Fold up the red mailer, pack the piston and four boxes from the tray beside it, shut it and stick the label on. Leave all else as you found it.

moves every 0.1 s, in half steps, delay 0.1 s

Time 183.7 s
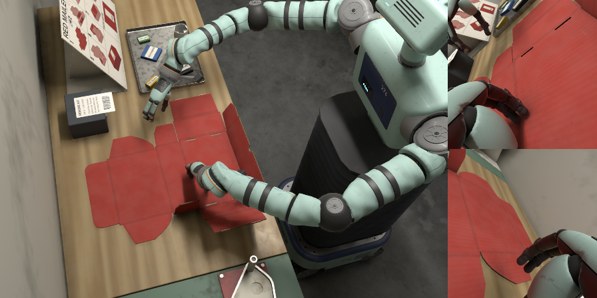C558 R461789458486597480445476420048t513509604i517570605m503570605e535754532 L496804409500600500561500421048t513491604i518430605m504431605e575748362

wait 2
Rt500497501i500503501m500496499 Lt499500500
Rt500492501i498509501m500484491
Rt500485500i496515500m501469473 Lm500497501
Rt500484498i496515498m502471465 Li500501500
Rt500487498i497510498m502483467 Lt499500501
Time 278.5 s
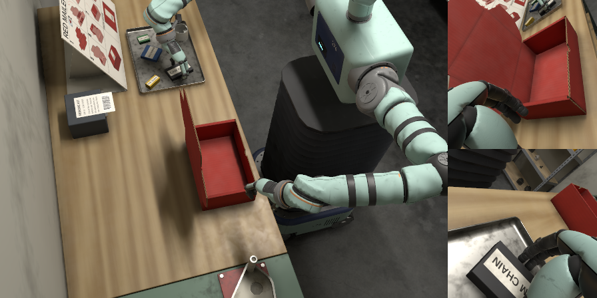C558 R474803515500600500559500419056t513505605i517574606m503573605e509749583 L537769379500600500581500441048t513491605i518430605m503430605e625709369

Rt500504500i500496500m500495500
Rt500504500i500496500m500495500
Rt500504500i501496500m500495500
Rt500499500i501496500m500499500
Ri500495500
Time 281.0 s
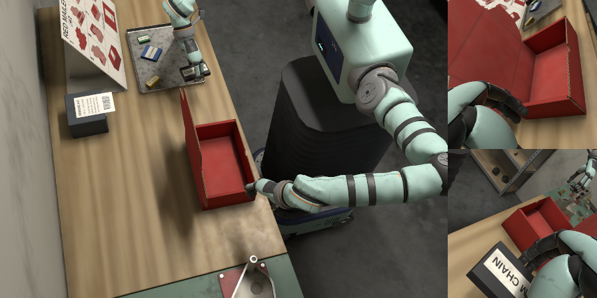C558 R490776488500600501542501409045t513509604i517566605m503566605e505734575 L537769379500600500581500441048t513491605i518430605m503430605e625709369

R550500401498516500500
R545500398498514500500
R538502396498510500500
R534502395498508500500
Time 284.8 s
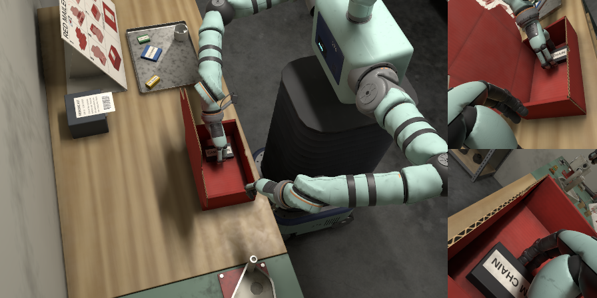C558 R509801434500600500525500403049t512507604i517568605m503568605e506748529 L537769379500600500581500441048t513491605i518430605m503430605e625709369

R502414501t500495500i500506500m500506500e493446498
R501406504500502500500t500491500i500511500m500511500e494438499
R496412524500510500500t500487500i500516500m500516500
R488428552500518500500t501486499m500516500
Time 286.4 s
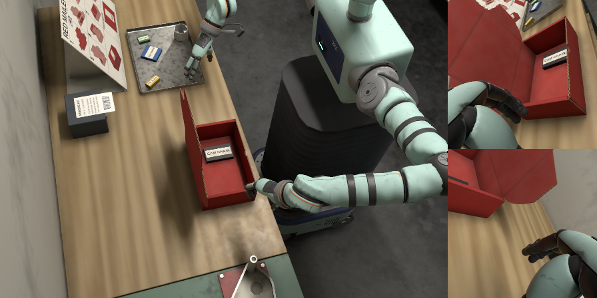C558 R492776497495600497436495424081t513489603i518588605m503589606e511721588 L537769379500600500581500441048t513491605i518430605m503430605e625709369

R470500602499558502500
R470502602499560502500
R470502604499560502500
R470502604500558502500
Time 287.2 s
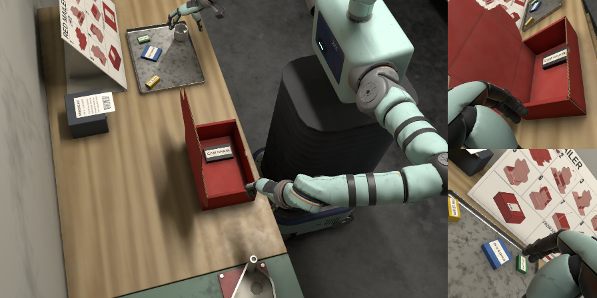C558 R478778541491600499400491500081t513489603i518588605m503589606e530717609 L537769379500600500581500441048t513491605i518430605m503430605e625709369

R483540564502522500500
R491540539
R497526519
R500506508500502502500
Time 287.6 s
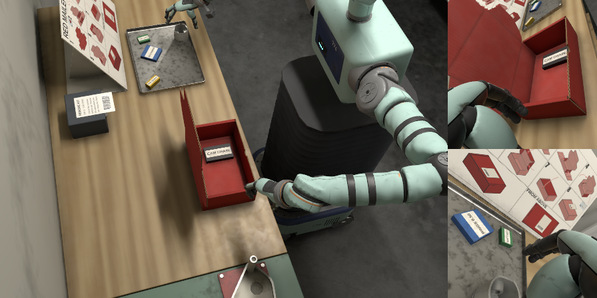C558 R474787553492600501401492513081t513489603i518588605m503589606e533718612 L537769379500600500581500441048t513491605i518430605m503430605e625709369

R502498501
R502498500500500500500
hold
hold
R502496501
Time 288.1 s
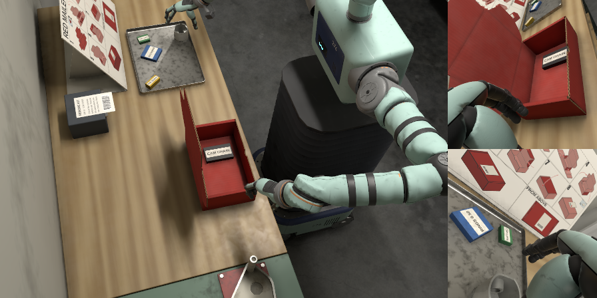C558 R474787554491600501401491514081t513489603i518588605m503589606e533718612 L537769379500600500581500441048t513491605i518430605m503430605e625709369

hold
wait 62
R500498502500486500500
R501498504500470500500
R501498506500464500500
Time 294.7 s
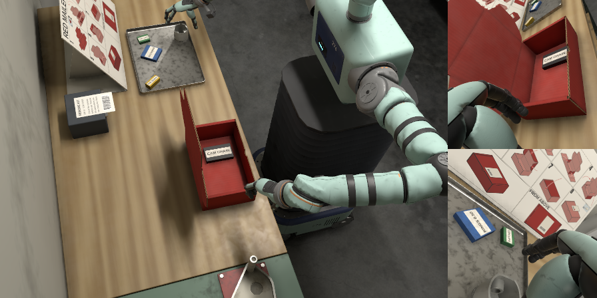C558 R474787554491600501401491506081t513489603i518588605m503589606e534718613 L537769379500600500581500441048t513491605i518430605m503430605e625709369

R503498505500464500500
R503500503498464500500
R501500504498464500500
R501500504500464500500
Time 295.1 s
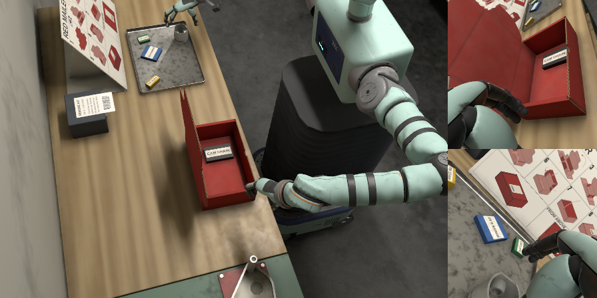C558 R474787554491600498403491479081t513489603i518588605m503589606e540716616 L537769379500600500581500441048t513491605i518430605m503430605e625709369

R501498504500464500500
R501498504500464500500
R501498506500464500500
R503500503500464498500
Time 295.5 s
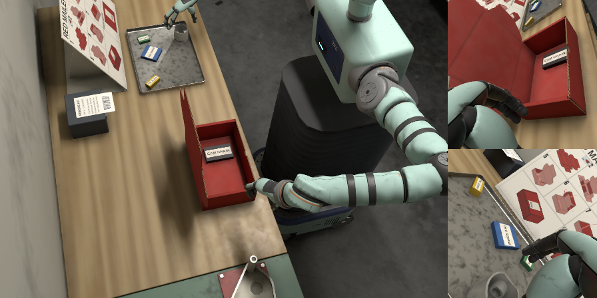C558 R474788555492600496412491453081t513489603i518588605m503589606e543715617 L537769379500600500581500441048t513491605i518430605m503430605e625710369

R503500503500464500500
R501498504500464500500
R501498504500464500500
R501500504500464500500
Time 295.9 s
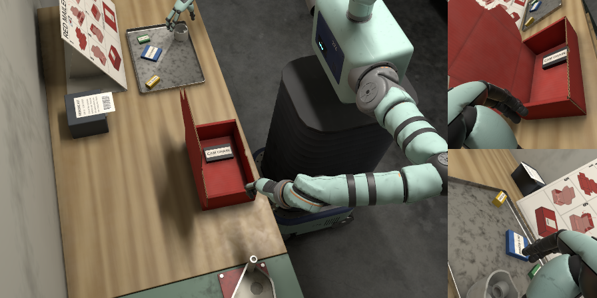C558 R474788555494600494428491431081t513489603i518588605m503589606e544715618 L537769379500600500581500441048t513491605i518430605m503430605e625710369

R501500504500464500500
R503498503500462500500
R502498501500462500500
R500498502500464500500
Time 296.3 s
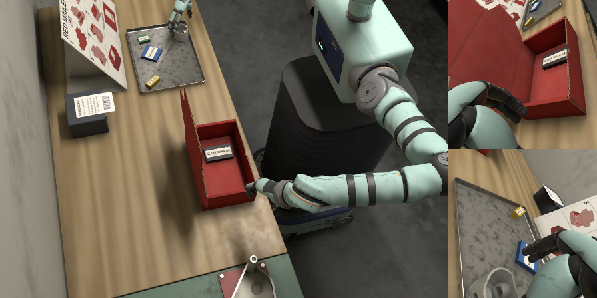C558 R474788556496600493450492414081t513489603i518588605m503589606e542716617 L537769379500600500581500441048t513491605i518430605m503430605e625709369

R501498504500464500500
R501498504500464500500
R502500501500464500500e476510487
R502498501500464500500
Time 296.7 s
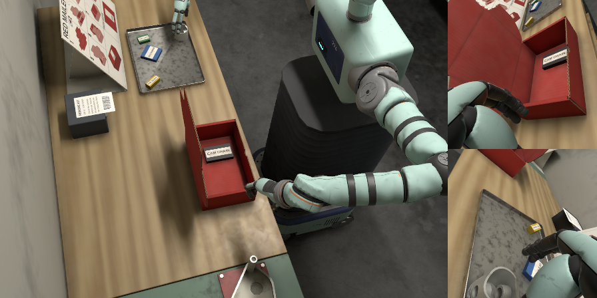C558 R474789557498600492476491403081t513489603i518588605m503589606e538719616 L537769379500600500581500441048t513491605i518430605m503430605e625709369

R501498504500464500500
R501500504500464500500
R500502502500466500500e474526488
R502522501500478500500
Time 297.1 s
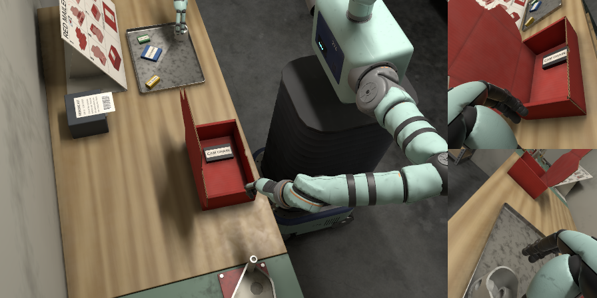C558 R474789557500600491504491400081t513489603i518588605m503589606e533722613 L537769379500600500581500441048t513491605i518430605m503430605e625709369

R502542501502490500500
R502546501e488536495
R502544501
R502534501
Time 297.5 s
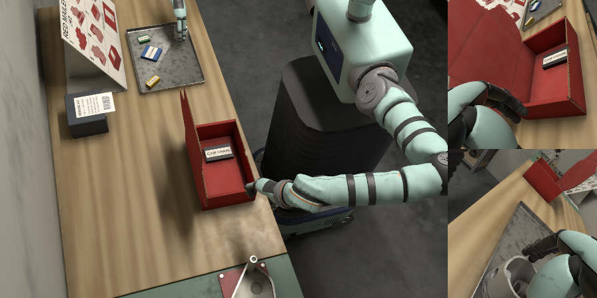C558 R474798557501600491511491401081t513489603i518588605m503589606e530728611 L537769379500600500581500441048t513491605i518430605m503430605e625709369

R502520500
R502508500
hold
hold
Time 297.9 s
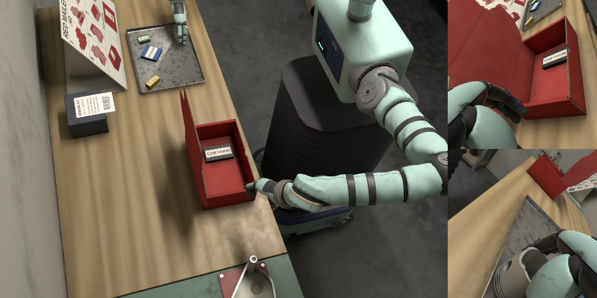C558 R474802557501600492511491401081t513489603i518588605m503589606e529732611 L537769379500600500581500441048t513491605i518430605m503430605e625709369

hold
hold
hold
R502498500
hold
R502498500
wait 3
Rt500510502i500495501m500495500
Ri500495501
Ri500495500
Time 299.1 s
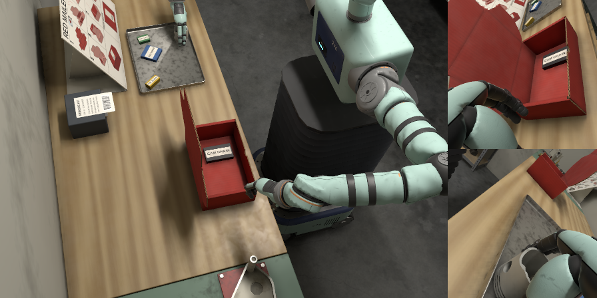C558 R474803557501600492511492401077t513495604i517583606m503586606e529732611 L537769379500600500581500441048t513491605i518430605m503430605e625709369

Rt499505500i500503499m500496500
Rt499504500i500507498m500496500
Rm500496500
Rt500504500m500496500
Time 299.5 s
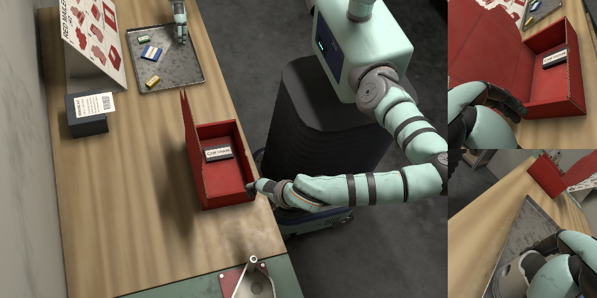C558 R474803557501600492511492401070t512500605i517583606m503582606e529732611 L537769379500600500581500441048t513491605i518430605m503430605e625709369

Rt500504500m500496500
Rm500495500
Rt500504500m500495500
Rt500504500m500495500
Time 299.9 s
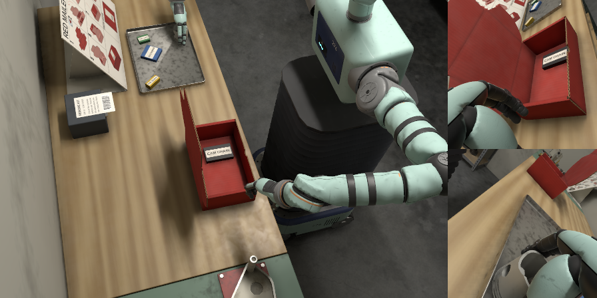C558 R474802557501600492511492401066t512503605i517586605m503577606e529732611 L537769379500600500581500441048t513491605i518430605m503430605e625709369

Rt500504500m500495500
Rt500504500m500495500
Rt500504500m500495500
Rt500504500m500495500
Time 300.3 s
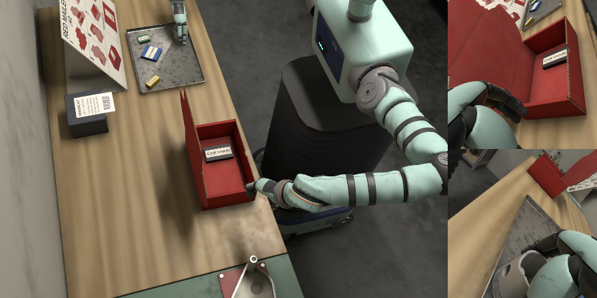C558 R474802557501600492511492401059t512507605i517586605m503571606e529732611 L537769379500600500581500441048t513491605i518430605m503430605e625709369

Rm500495500
Rt500503500m500495500
Rt500501500i501500500m500499500
Rt501509499i500495501m500497499
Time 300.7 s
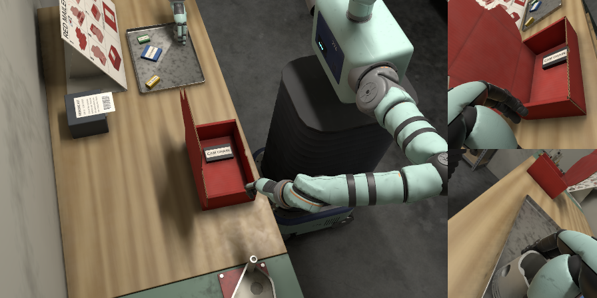C558 R474802557501600492511492401055t512509605i517586605m503567606e529732611 L537769379500600500581500441048t513491605i518430605m503430605e625709369

Rt501516498i500490502m500495498
Rt501519497i500489502m500493498
Rt501518497i500493501m501491498
Rt501519497i500498500m501491498
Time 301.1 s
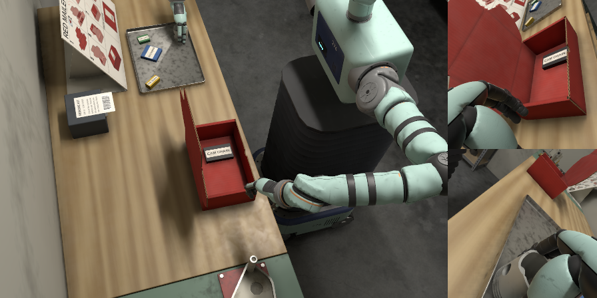C558 R474802557501600492511492401047t513511604i518575608m503567605e529732611 L537769379500600500581500441048t513491605i518430605m503430605e625709369

hold
Ri500502500
R502486500e503510503
R502460500e508500506
R502430501t500518497i500498500
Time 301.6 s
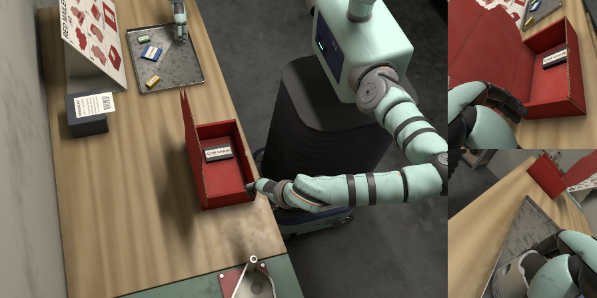C558 R474801557501600492511492401047t513512605i518576608m504567605e530732611 L537769379500600500581500441048t513491605i518430605m503430605e625710369

R504402499
R508398484
R515412453498502499500
R521438427498504499500t499518497i500501500
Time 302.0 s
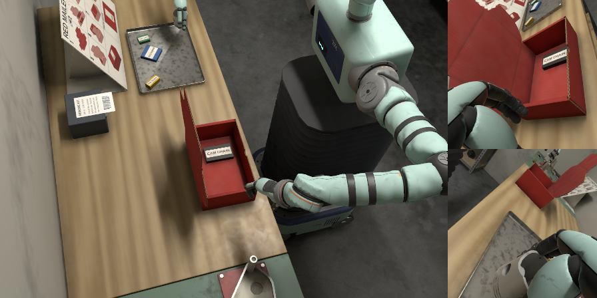C558 R475783556500600492511492401046t513512605i518574608m504567605e533725613 L537769379500600500581500441048t513491605i518430605m503430605e625709369

R528470406500504500500
R532490395500504500500
R533496393498506500500
R534496395498506500500e460504464
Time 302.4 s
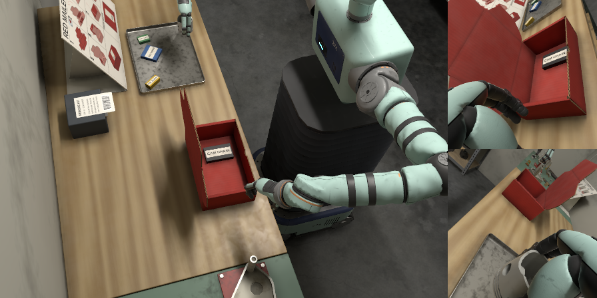C558 R480776536501600492508492401047t513512605i518576608m504568605e529724610 L537769379500600500581500441048t513491605i518430605m503430605e625709369

R534496395498504500500
R535498392498504500500
R535498392498506500500
R533498393498506500500
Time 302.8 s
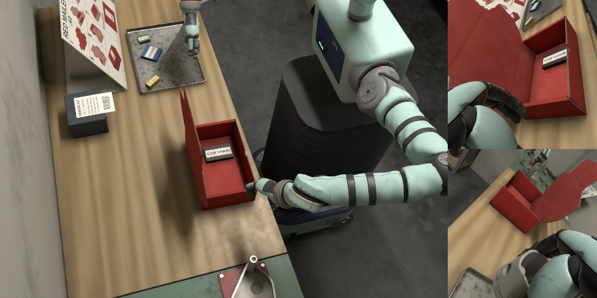C558 R487776512500600492504492400047t513513605i518577608m504568605e520725602 L537769379500600500581500441048t513491605i518430605m503430605e625709369

R533498393498506500500
R533498393e453496419
R533498393499504502500
R531498393499506502500
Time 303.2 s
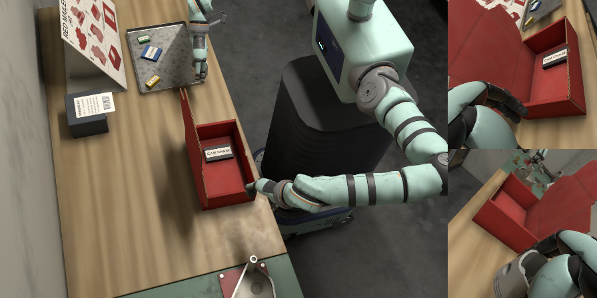C558 R494776489501600492500492400047t513513605i518577608m504568605e509726586 L537769379500600500581500441048t513491605i518430605m503430605e625709369

R529498394
R527498392498504500500
R525500393
R523500393
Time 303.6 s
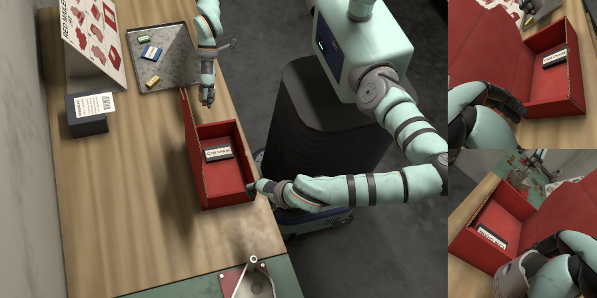C558 R500776464500600492497492400047t513513605i518577608m504568605e502725564 L537769379500600500581500441048t513491605i518430605m503430605e625709369

R523500393499502502500
R523500393499504502500
R521500392e518504388
R517502393e527508390
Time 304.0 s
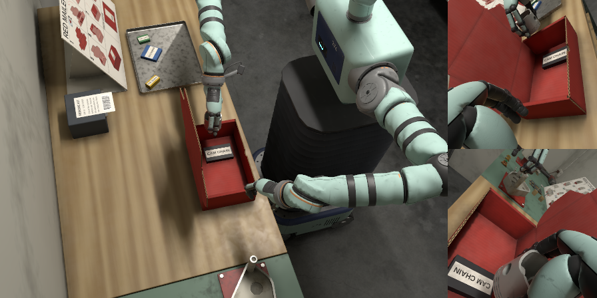C558 R505776440500600492495492400047t513513605i518577608m504568605e502726540 L537769379500600500581500441048t513491605i518430605m503430605e625709369

R511504394498502500500
R503506404
R498510424e542518420
R496508451
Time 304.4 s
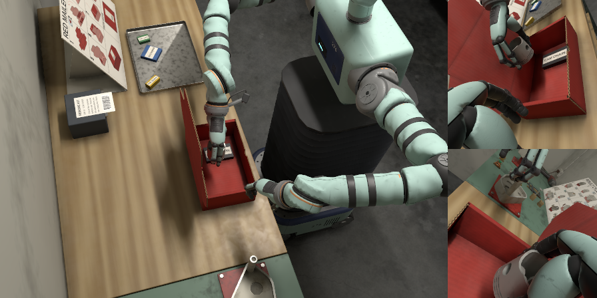C558 R507778417501600492494492400047t513513605i518577608m504568605e509729517 L537769379500600500581500441048t513491605i518430605m503430605e625709369

R497502480
hold
hold
hold
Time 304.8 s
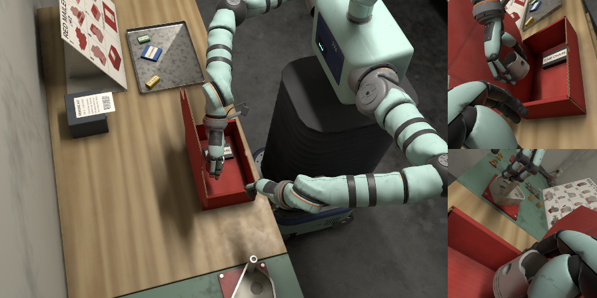C558 R507779410500600492494492401047t513513605i518577608m504568605e514730510 L537769379500600500581500441048t513491605i518430605m503430605e625709369

hold
R502524501
R501554504
R501568504
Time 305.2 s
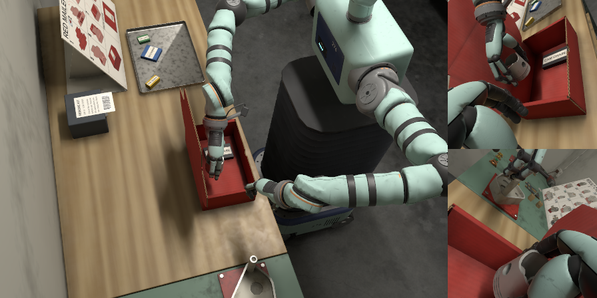C558 R507782410500600491494491401047t513513605i518577608m504568605e514732510 L537769379500600500581500441048t513491605i518430605m503430605e625709369

R501568504
R503560503
R501546504
R503532503
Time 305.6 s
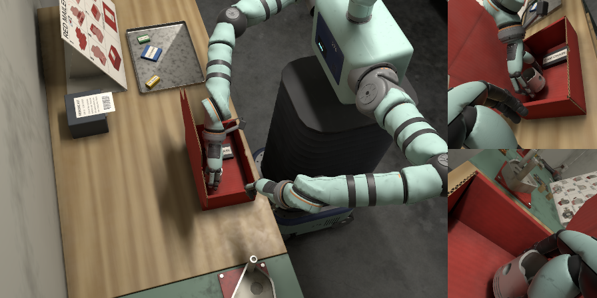C558 R506797410500600491494491401047t513513605i518577608m504568605e515741509 L537769379500600500581500441048t513491605i518430605m503430605e625709369

R503520503
hold
hold
Rt500517497i500499500m500490499
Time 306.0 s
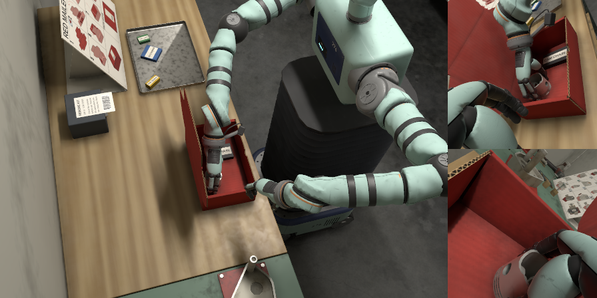C558 R507803410500600491494491401047t513513605i518577608m504568605e516745508 L537769379500600500581500441048t513491605i518430605m503430605e625709369

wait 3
R501498504
R501498506
hold
hold
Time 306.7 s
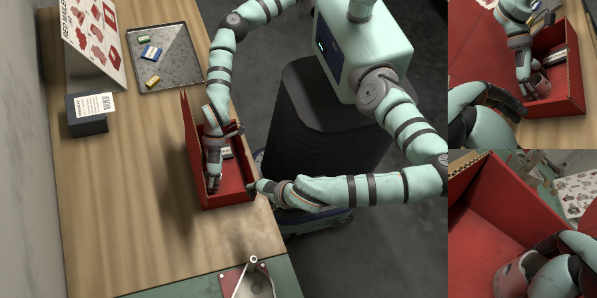C558 R506803410500600491494491401047t513512605i518576608m503568606e516745508 L537769379500600500581500441048t513491605i518430605m503430605e625709369

hold
Rt500509499m500495500
R503494503t499500500m500499500
Rt500499500i500501500m500501500
R501488504t500499500i500502500m500502500e501490496
R501462504t500499500m500503500
